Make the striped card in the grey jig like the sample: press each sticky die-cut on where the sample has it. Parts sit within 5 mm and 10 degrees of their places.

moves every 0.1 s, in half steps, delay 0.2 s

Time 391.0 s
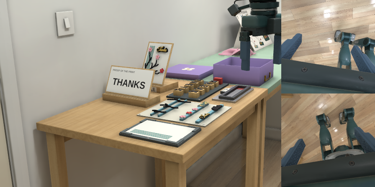C515 R655528521500600500584500555110e710486570 L578548492500600501584499554110e582492417

hold
B501501501
B505505504
B511510508
B516514513
B521519517
B525523520
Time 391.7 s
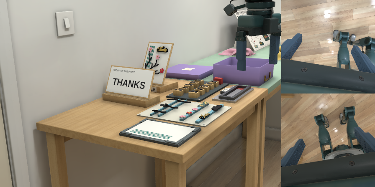C515 R649528521500600500582500557110e703486572 L572548491500600501583499556110e578492416

B529527523
B532530526
B535534528
B537535530
B539537532
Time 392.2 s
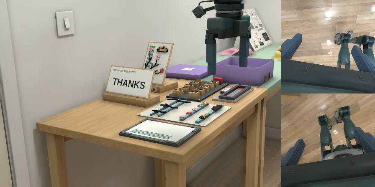C515 R623528521500600500577500564110e672486576 L549548484500600501578499563110e562492410

B540538533
B541539533
B541539533
B540538532
B537536530
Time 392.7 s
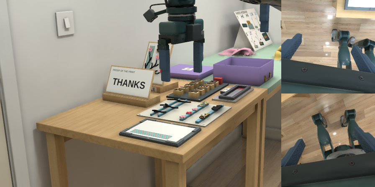C515 R587528517500600500568500573110e629486578 L519548471500600501569499572110e540492399

B536534529
B533531528
B530528525
B527525521
B522520517
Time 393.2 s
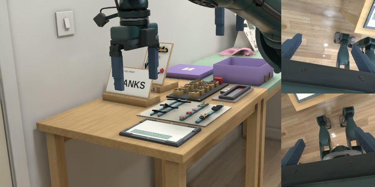C515 R557528509501600500560499580110e592486574 L494548457500600501561499579110e524492387

B517516514
B512512510
B507507506
hold
hold
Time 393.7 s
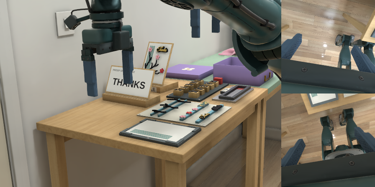C515 R544528505501600500556499583110e576486572 L483548449500600501557499582110e516492382

hold
hold
hold
hold
hold
E490500
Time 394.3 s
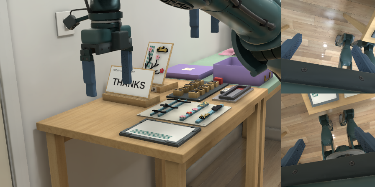C515 R544528505500600500556500583110e576486572 L484548449500600501557499582110e516492382

E466500
E434500
E401500
E375499
E359499
E355499
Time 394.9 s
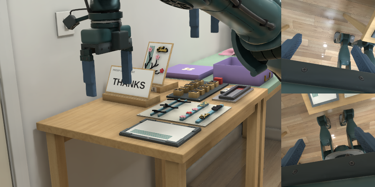C515 R544528505500600500556500583110e576486572 L484548449500600501557499582110e516492382

E365500
E386500
E418500
E452500
hold
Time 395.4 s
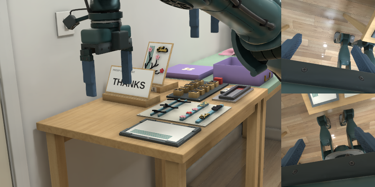C515 R544528505500600500556500583110e576486572 L484548449500600501557499582110e516492382

hold
hold
hold
hold
hold
R500508509500508500460
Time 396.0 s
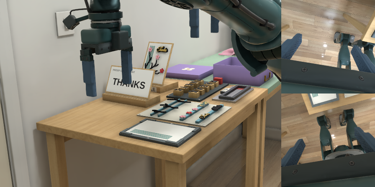C515 R544528505500600500556500583110e576486572 L484548449500600501557499582110e516492382

R504516521500518500460
R506530540500526500460
R508544556500534500460
R509554568500538500460
R510554570500538500460
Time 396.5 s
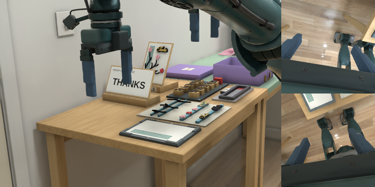C515 R545534513500600500571499571078e580488579 L484548449500600501557499582110e516492382

R511556573500538500463
R511556573500538500500
R511558575500538500500
R511556573500538500500
R511556573500536500500
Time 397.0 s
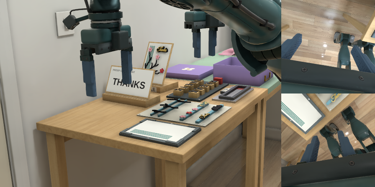C515 R548549533500600500591500541033e593497593 L484548449500600501557499582110e516492381

R510556572500536500500e553526532
R511556573500538500500
R511556573502538501500
R511556573503538499500
R511556573501538498500
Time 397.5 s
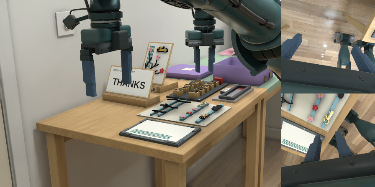C515 R551564552500600500600500507032e608506602 L484548449500600501557499582110e516492381

R511556573500538500500
R511556573500538500500
R511556573502538501500
R512556571502536501500
R511550564500536500500
